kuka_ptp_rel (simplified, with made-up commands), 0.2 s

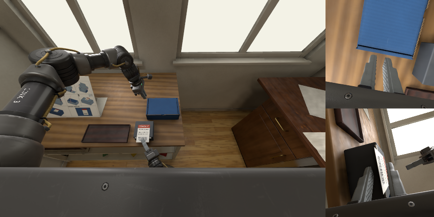R joints 5 5 -97 89 65 -4 -80, 316 115 875, 85 52 -6, 7 0 100, 24. L joints 87 19 -102 74 -65 9 57, 599 122 962, -1 -24 -97, -100 0 1, 13. Torso joints 836. Base. Head 0 56. Camera 122 0 1520, 56 0 -83, 0 -100 0

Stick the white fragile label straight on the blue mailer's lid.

R: PTP_REL {A1 -0.01, A2 -0.03, A3 -0.01, A4 0.10, A5 -0.01, A6 -0.09, A7 -0.07}
R: GRIP(0.0)
L: PTP_REL {A1 -0.02, A2 -0.06, A3 -0.04, A4 -0.17, A5 0.01, A6 0.08, A7 -0.09}
